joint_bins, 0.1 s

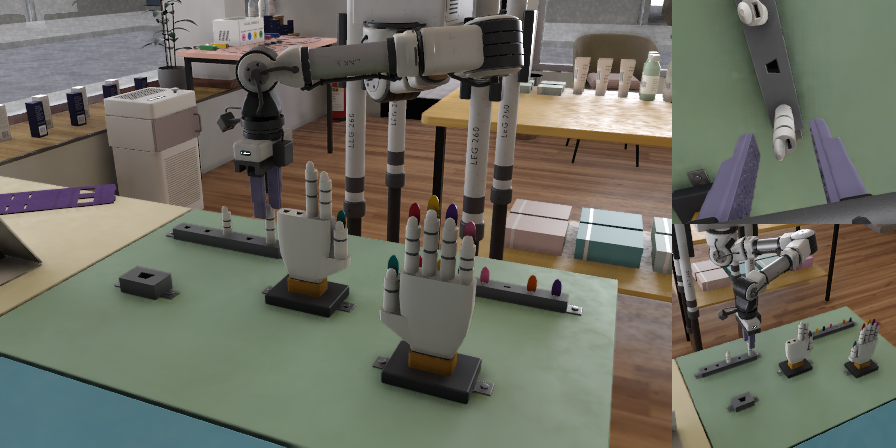R joints -54 105 89 118 76 85 23, 663 -43 87, -1 1 -100, -100 -7 1, 38. Torso joints 565. Base. Camera 1477 521 459, -82 -44 -38, -47 88 -1

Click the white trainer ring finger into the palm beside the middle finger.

128 127 130 129 130 127 127 88 128 128 128 128
